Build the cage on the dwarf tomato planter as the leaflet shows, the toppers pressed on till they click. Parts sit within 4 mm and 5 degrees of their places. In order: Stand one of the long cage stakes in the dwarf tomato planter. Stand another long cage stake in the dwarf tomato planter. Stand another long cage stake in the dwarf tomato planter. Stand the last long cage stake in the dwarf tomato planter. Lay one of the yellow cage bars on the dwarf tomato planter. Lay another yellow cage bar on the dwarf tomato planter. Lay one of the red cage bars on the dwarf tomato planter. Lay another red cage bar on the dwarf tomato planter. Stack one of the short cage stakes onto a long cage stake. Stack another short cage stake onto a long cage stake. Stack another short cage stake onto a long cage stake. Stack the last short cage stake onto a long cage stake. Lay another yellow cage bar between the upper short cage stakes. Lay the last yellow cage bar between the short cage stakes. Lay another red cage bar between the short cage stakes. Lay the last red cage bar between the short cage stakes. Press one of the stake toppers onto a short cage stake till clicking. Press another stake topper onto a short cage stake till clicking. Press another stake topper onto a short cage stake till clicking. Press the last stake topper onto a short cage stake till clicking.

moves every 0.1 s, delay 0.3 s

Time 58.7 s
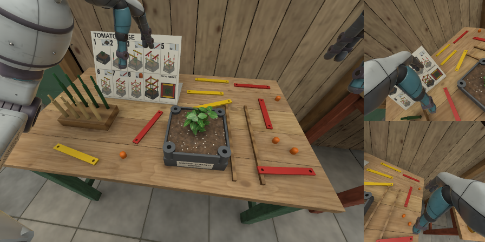C549 R594543326500600500535500594119t521487652i530630654m506630655e656555240 L469550362500600501465500407119t521513652i530370654m506370654e380576326 E520549

hold
B499500504
B496501516
B491501531
B487501546
B484502558
B482502567
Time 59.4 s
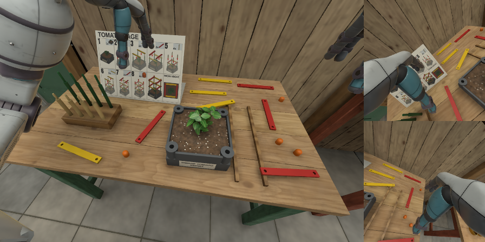C550 R594543326499600500535500594119t521487652i530630654m506630655e656554238 L469550362499600500465500407119t521513652i530370654m506370654e381576328 E520549

B480502571
B480501571
B481501568
B483501562
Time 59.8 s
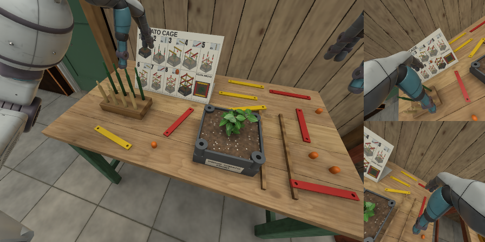C550 R594543326500600500535500594119t521487652i530630654m506630655e658555237 L469550362500600500465500406119t521514652i530370654m506370654e384576330 E520549

B486502553
B489501540
B493501525
hold
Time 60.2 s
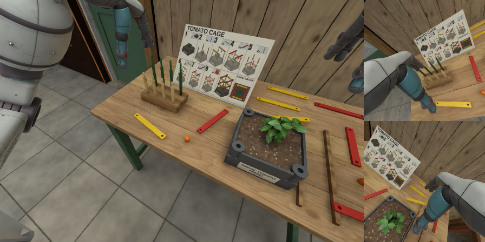C549 R594543326500600500535500594119t521487652i530630654m506630655e658555238 L469550362500600501465501407119t521514652i530370654m506370654e383577329 E520549

hold
hold
hold
hold
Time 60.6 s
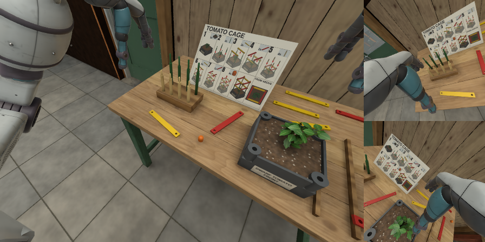C549 R594543326500600500536500593119t521487652i530630654m506630655e656555241 L469550362500600501465501407119t521514652i530370654m506370654e380577326 E520549

hold
hold
hold
E497500
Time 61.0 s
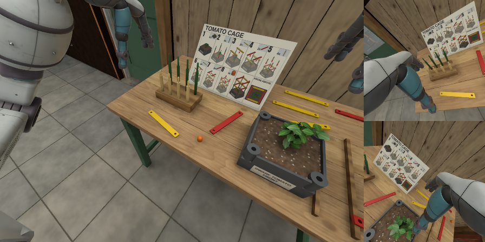C549 R594543326500600500535500594119t521487652i530630654m506630655e656555240 L469550362500600500465500406119t521514652i530370654m506370654e380577326 E520549

E480498
E451494
E416490
E387487
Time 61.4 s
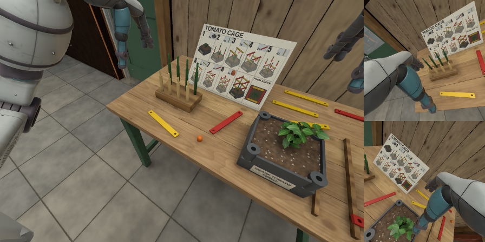C549 R593543327500600500535500594119t521487652i530630654m506630655e656555241 L468550362500600500465500406119t521514652i530370654m506370654e379576325 E520549

E369485
E366485
E379486
E406489
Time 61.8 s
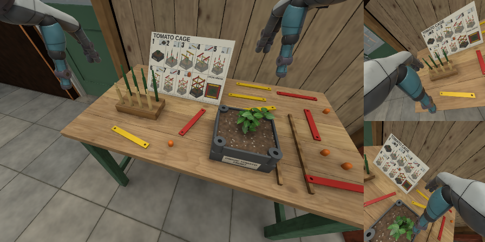C547 R555543352500600500500500600119t521487652i530630654m506630655e644555294 L425551341500600500500500400119t521514652i530370654m506370654e355577276 E500547

E443494
hold
hold
hold
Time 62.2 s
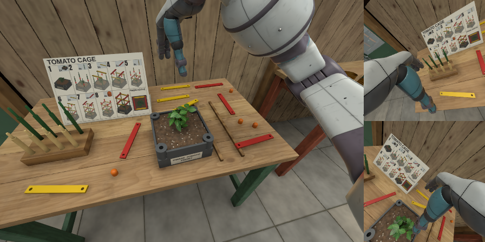C544 R497544362500600500455500589119t521487652i530630654m506630655e602556350 L385551295500600500545500411119t521514652i530370654m506370654e351578205 E473544

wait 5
Li502500500m501500500
Li503500500m502500500
Li503500500m503500500
hold
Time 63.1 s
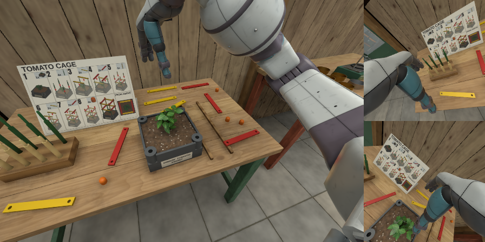C544 R484545361500600500447500585119t521487652i530630654m506630655e590556359 L380552283500600500553500415119t521514652i530370654m506370654e355578191 E468543

hold
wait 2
R498504496497499502500e507497498 L501501511500503500500t500499500i500504501m500502500e498493501
R495509492493498504500e514493497 L502502523500506500500t500495501i500508501m500505500e496486503
R493513487488497505500e520492495 L504504535499509500500t500492501i500510501m500508500e494479507
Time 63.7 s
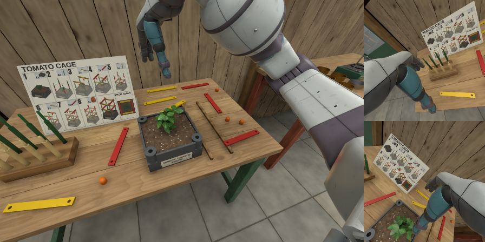C544 R484545361500600500447500585119t521487652i530630654m506630655e590556359 L380552283500600500553500415119t521514652i533371654m509370654e355578191 E468543

R492515484484496507500e519499494 L505506544499512500500t500490501i500510500m500510500e493474509
R492514481482496509500e515510494 L504507548500513499500t500490501i501510500m500511500e495475513
R492513481482497509500 L504509549501513499500t500490500i501510500m500511500e499489523
R492509480482498509500 L504511549501513499500t500489500i500511500m500511500e504502532
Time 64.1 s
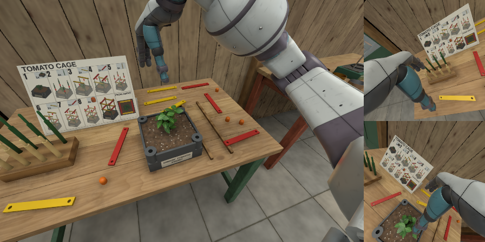C544 R482548357495599490445505583119t521487652i530630654m506630655e595554358 L381553292499600499546499411111t522509653i533379655m509375654e353573193 E468543

R493507480482499508500 L504513549501513500500t500489500i500511500m500511500
R495504481482499508500 L504514548501512500500t500490500i500510500m500511500
R496501482482500508500 L505515547500512500500t500490500i500510500m500511500
R496499483481500508500e503522494 L505517546500512500500t500490500i500511500m500511500
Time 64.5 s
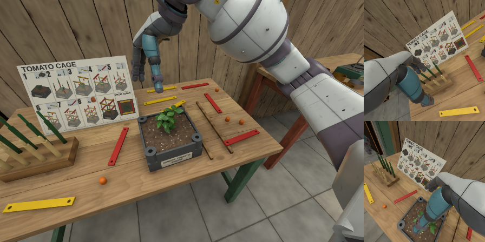C544 R478553348485593465439519577119t521487652i530630654m506630655e599559355 L383556313500600497528497404085t522496653i534392655m509389654e353567204 E468543

R496497484481501508500e503523493 L505517543501511500500t500490500i500511500m500511500
R496495485481501507500 L503518532501509500500t500491500i500506500m500511500
R497492486482502507500 L502515519501506500500t500491500i500505500m500505500
R498491487482502507500 L501510508t500497500m500504500
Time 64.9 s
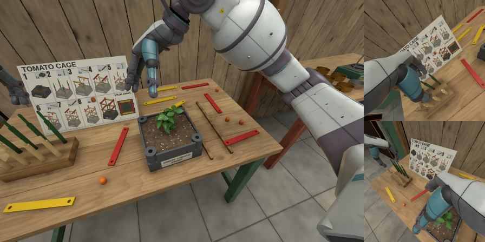C544 R475552339475578443436531570119t521486652i530630654m506630655e602567353 L384562333500600496510496401059t522483653i534405655m509403655e357570220 E468543

R498490489482502506500 Lt500496500
R498488492481503506500 L500500500t500498499i500502499
R498486493481503506500 Lt500492499i499504499m500504499
R499485495482504506500 Lt500498500i500499500m501500500
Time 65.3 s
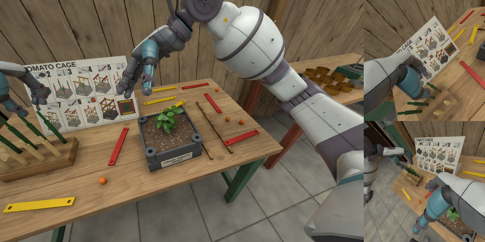C544 R473549332467557425434542562119t521486652i530630654m506630655e604574350 L385569342500600496501496400040t522473654i534414655m509412655e359573226 E468543

R500484497482504506500 Lm500499500
R500484499482504505500
R500483501482504505500
R500482503482504505500 Lt500501500
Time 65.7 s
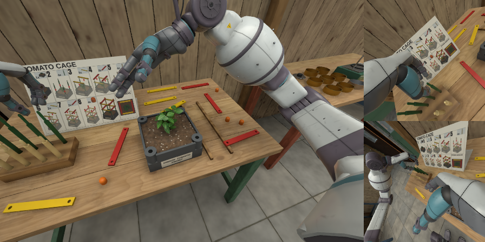C544 R472542328459532415432552552119t521486652i530630654m506630655e606579347 L385569342500600497501497400032t522468653i533416654m509415654e359574225 E468543

R501482505481504505500e508509493
R501482507481505505500
R502481510482505505500
R502481511482505504500
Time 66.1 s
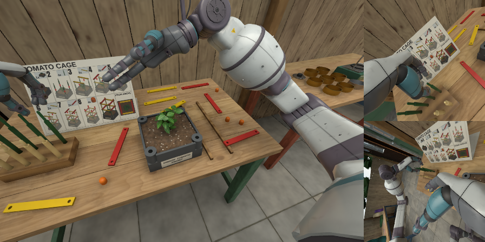C544 R472533329452506412431559542119t521486652i530630654m506630655e608583345 L385569342500600497501497400035t521470653i534414655m509413654e359574225 E468543

R502482513482505504500
R503482515482506504500
R504482516481506504500
R504483517481506504500
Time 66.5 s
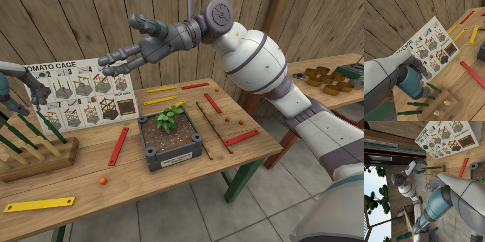C544 R473523333447479418429564530119t521486652i530630654m506630655e611586342 L385569342500600497501497400036t521470653i534414655m509413654e359574225 E468543

R504483519482506504500
R505484521482505504500
R506485523482505504500
R506486524482506503500
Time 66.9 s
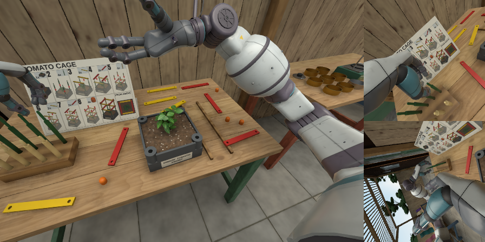C544 R474516339443458430428566519119t521486652i530630654m506630655e613589339 L385569342500600497501497400036t521470653i534414655m509413654e359574225 E468543

R506487525482506503500
R507488526482506503500e511496495
R508489527482506503500
R509490528482507503500
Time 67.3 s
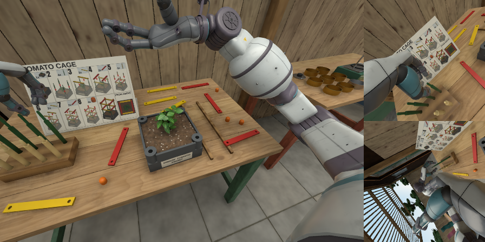C544 R476507351440437451425566506119t521486652i530630654m506630655e616590337 L385569342500600497501497400036t521470653i534414655m509413654e359574225 E468543

R509492528482507503500
R510493528482506503500
R511494529482506503500
R511495530482506503500
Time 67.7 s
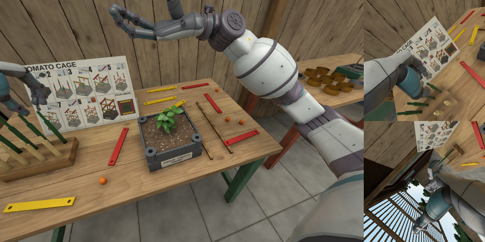C544 R479501363440424475422563496119t521486652i530630654m506630655e620588335 L385569342500600497501497400036t521470653i534414655m509413654e359574225 E468543

R512496529482506503500
R513498529482506503500
R513499530482507503500
R514500529482507503500
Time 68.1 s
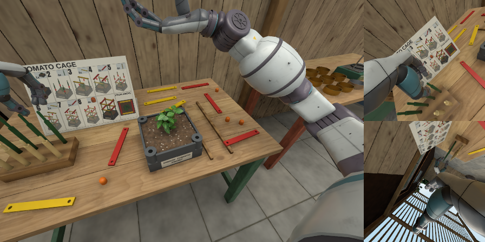C544 R484498377442418502419557487119t521486652i530630654m506630655e625585334 L385569342500600497501497400036t521470653i534414655m509413654e359574225 E468543

R515501528482506503500
R515503528482506503500
R515504528482506503500
R516506527482506502500
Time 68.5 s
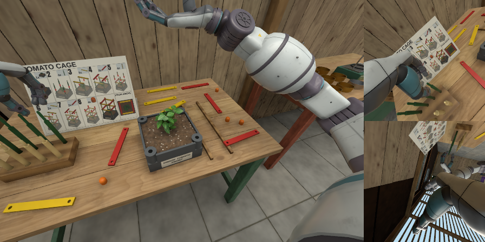C544 R490498391448420529415548480119t521486652i530630654m506630655e632577332 L385569342500600497501497400036t521470653i534414655m509413654e359574225 E468543

R516506525482506502500
R516507524482506503500
R516507521483506503500
R510505513489504501500
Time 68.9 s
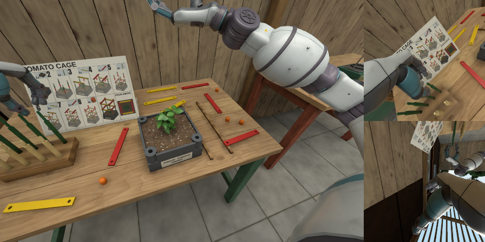C544 R497500404454429553411539476119t521486652i530630654m506630655e638567330 L385569342500600497501497400036t521470653i534414655m509413654e359574225 E468543

R504502504
hold
hold
R506503508493502501500
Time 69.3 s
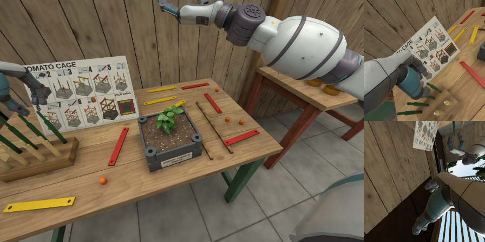C544 R503503414462440570408530475119t521486652i530630654m506630655e644555327 L385569342500600497501497400036t521470653i534414655m509413654e359574225 E468543

R513507516486504503500e509479494
R518508518483506503500e509479493
R519513517482506503500e508483493
R520514517481506503500e506487494
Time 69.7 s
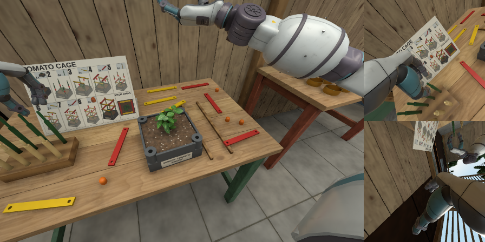C544 R504504415463444574407528475119t521486652i530630654m506630654e645552327 L385569342500600497501497400036t521470653i534414655m509413654e359574225 E468543

R519514515481506503500
R518513512482506502500
R518512510482505503500
R518513508481505503500
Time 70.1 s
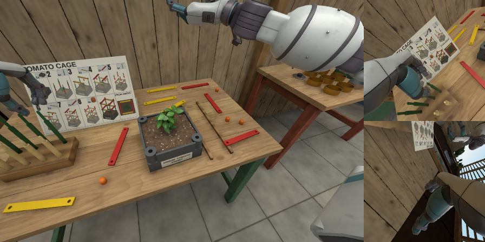C544 R513509424473464589404517477119t521486652i530630654m506630654e648545324 L385569342500600497501497400036t521470653i534414655m509413654e359574226 E468543

R518514506481506503500
R517514504482506503500
R516513502482506503500
R516513500481505503500
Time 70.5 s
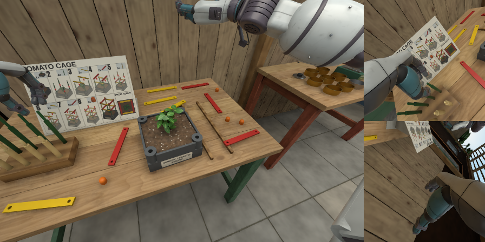C544 R521516429481488597402507482119t521486652i530630654m506630654e650541321 L385569342500600497501497400036t521470653i534414655m509413654e359573226 E468543

R517512498481505503500
R517511495482506503500
R516511493482506503500
R515510491481505503500
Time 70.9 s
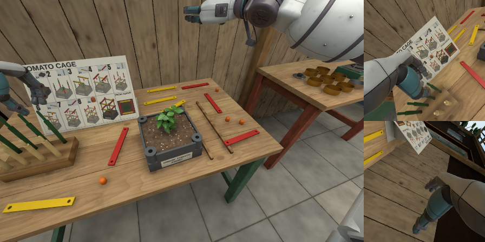C544 R529523430489514598401498489119t521486652i530630654m506630654e652540320 L385569342500600497501497400036t521470653i534414655m509413654e359573225 E468543

R515510489481504503500
R515509487482505502500
R515507485481505502500
R514506482481504502500
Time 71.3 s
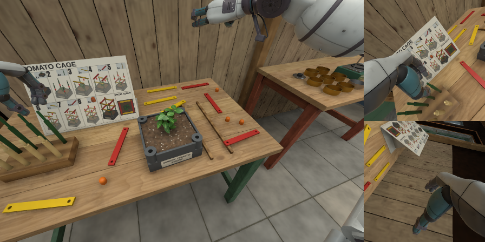C544 R535528427495537593400492497119t521486652i530630654m506630654e653539317 L385569342500600497501497400036t521470653i534414655m509413654e359573226 E468543

R513505479481504502500
R513503477481504502500
R512502475481504502500
R512501473481503502500
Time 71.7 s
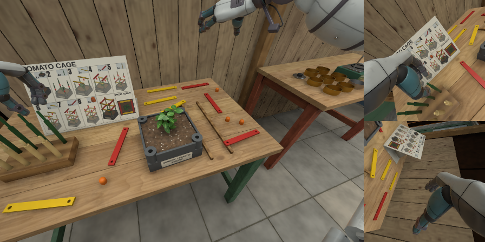C544 R542533420498561580401489506119t521486652i530630654m506630654e655538315 L385569342500600497501497400036t521470653i534414655m509413654e359573226 E468543

R512499471480503501500
R512496468480503501500
R512494466480502501500
R512492464480502501500
